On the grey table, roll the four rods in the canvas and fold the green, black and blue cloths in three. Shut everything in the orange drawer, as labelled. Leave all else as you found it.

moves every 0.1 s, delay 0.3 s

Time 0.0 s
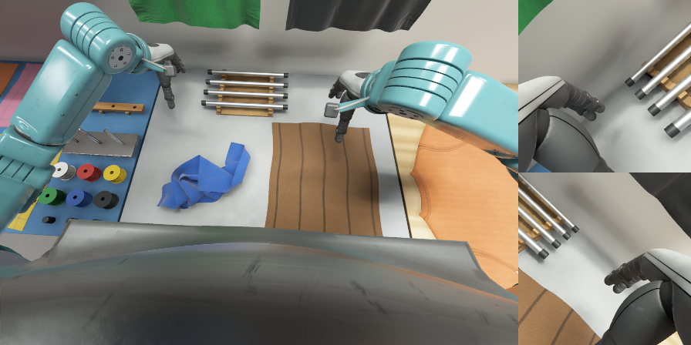C569 R544592320500600500505500600096t515488623i521606624m504606625e610564275 L446600348500600500495500400096t515512623i521394624m504394625e396577276 E503569

hold
E499490
E498465
E495432
E493401
E492383
E492381
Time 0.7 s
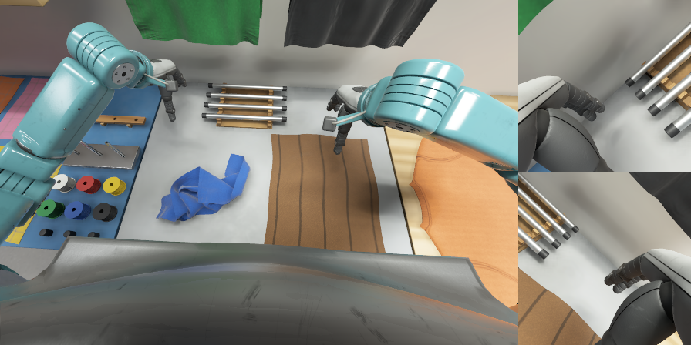C564 R543593318500600500505500600096t515488623i521606624m504606625e610565274 L445601346500600500495500400096t515512623i521394624m504394625e395578274 E503564

E493396
E495427
hold
hold
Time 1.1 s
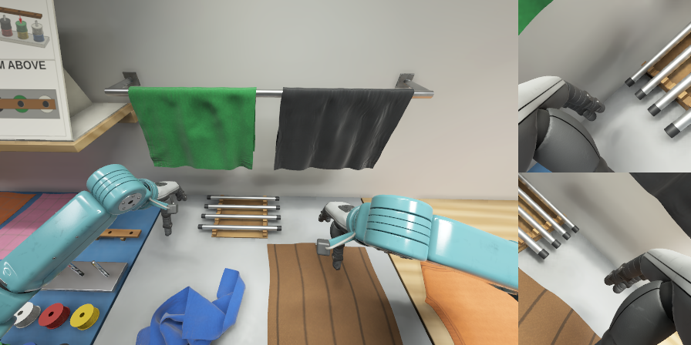C536 R541603312500600500502500600096t515488623i521606624m504606625e609575270 L442611337500600500498500400096t515512623i521394624m504394625e394589263 E501536

hold
hold
hold
hold
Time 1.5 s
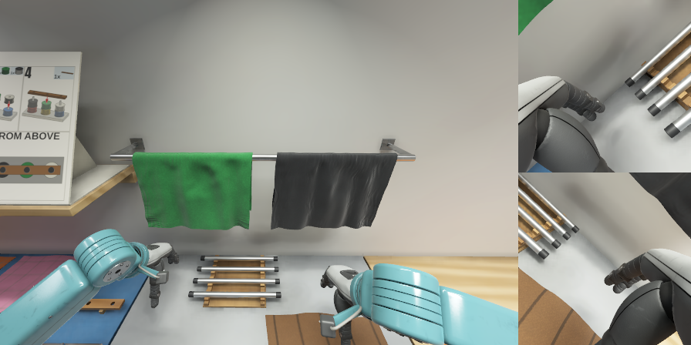C525 R540608312500600500501500600096t515488623i521606624m504606625e608580270 L440616335500600500499500400096t515512623i521394624m504394625e394593261 E500525

hold
E507501
E528504
E558509
E591514
E618518
E635521
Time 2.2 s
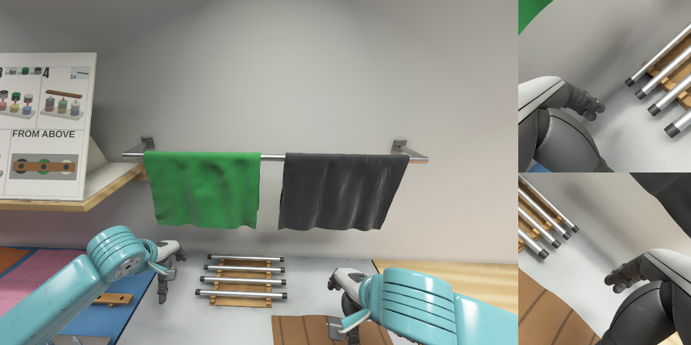C525 R545608309500600500507500600096t515488623i521606624m504606625e611580263 L448616339500600500493500400096t515512623i521394624m504394625e396593268 E504526

E641522
E635521
E617518
E589514
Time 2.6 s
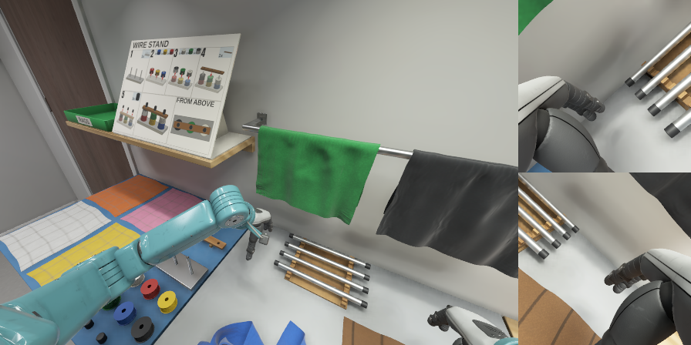C530 R581606276500600500555500583096t515488623i521606624m504606625e615578204 L511614350500600500445500417096t515512623i521394624m504394625e431591314 E533530

E554508
hold
hold
hold
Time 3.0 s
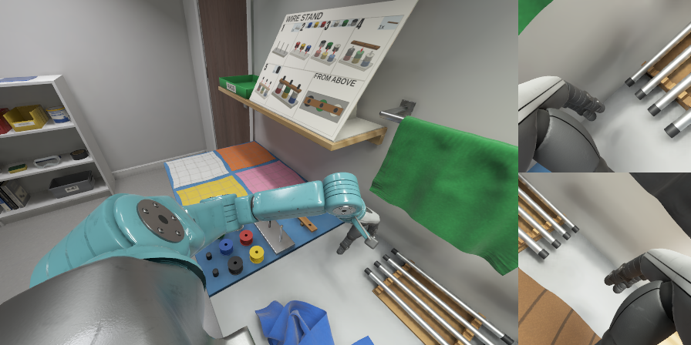C534 R595604232500600500588500547096t515488623i521606624m504606625e591576152 L569612331500600500412500453096t515512623i521394624m504394625e481589337 E562535

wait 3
E499500
E490500
E472500
E448500
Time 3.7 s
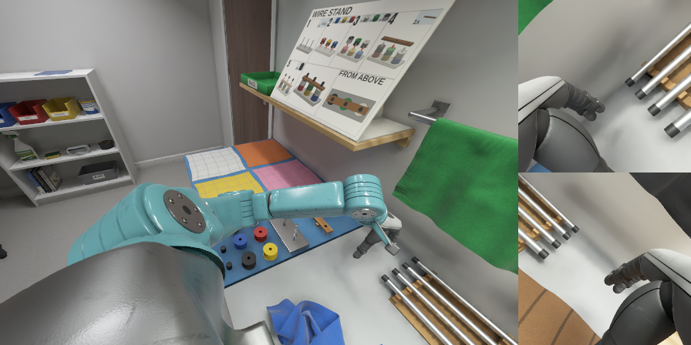C535 R595604227500600500591500542096t515488623i521606624m504606625e587576147 L575612327500600500409500458096t515512623i521394624m504394625e487589338 E565535

E422500
E397500
E375500
E356500
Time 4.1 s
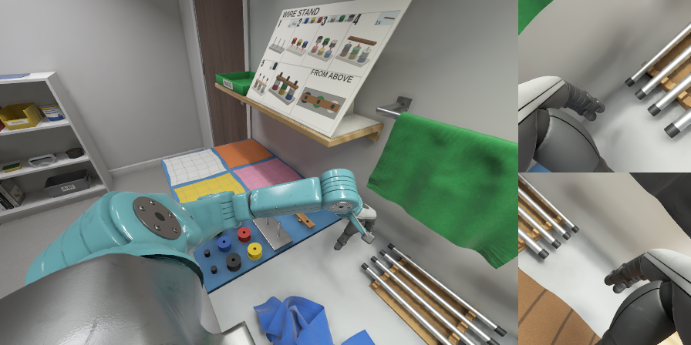C535 R594604241500600500584500555096t515488623i521606624m504606625e597576161 L559612337500600500416500445096t515512623i521394624m504394625e471589335 E557535

E342500
E332500
E328500
E329500
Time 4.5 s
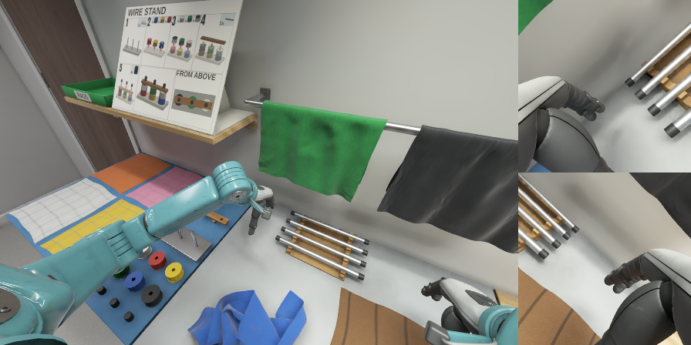C535 R572604289500600500542500591096t515488623i521606624m504606625e617576223 L491612351500600500458500409096t515512623i521394624m504394625e418589303 E525535

E335500
E346500
E361500
E381500
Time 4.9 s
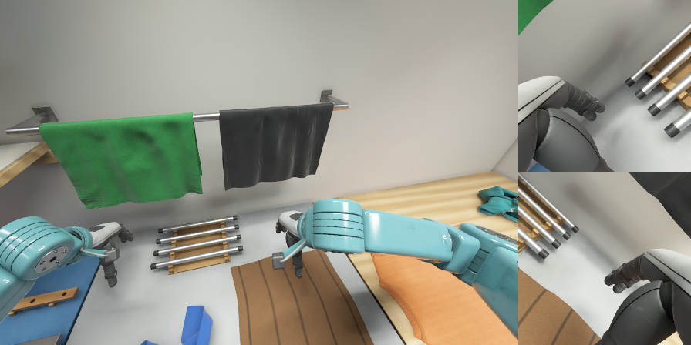C535 R509604321500600500468500595096t515488623i521606624m504606625e587576304 L408612311500600500532500405096t515512623i521394624m504394625e388589225 E481535

E404500
E430500
E458500
hold
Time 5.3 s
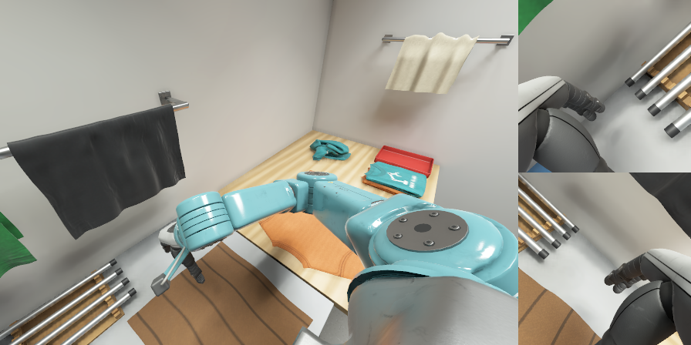C535 R454604309500600500420500559096t515488623i521606624m504606625e527576340 L376612243500600500580500441096t515512623i521394624m504394625e409589161 E446535

hold
hold
hold
hold
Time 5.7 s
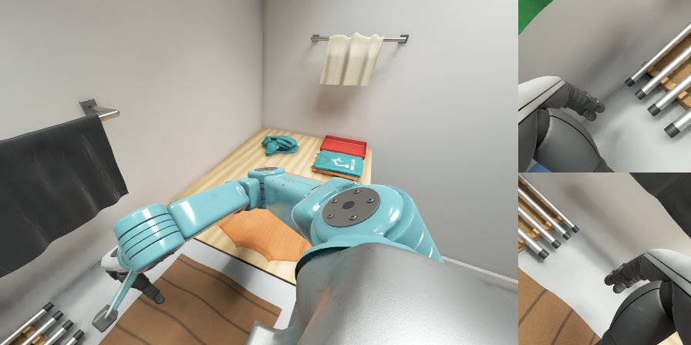C535 R439604299500600500410500543096t515488623i521606624m504606625e505576343 L375612219500600500590500457096t515512623i521394624m504394625e423589145 E435535

hold
E499500
E486489
E460468
E434446
E423437
E435447
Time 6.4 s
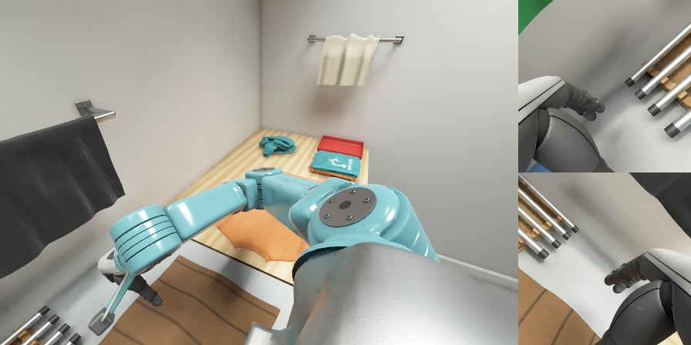C534 R437604298500600500409500541096t515488623i521606624m504606625e503576343 L375612217500600500591500459096t515512623i521394624m504394625e424589144 E434534

hold
hold
hold
hold
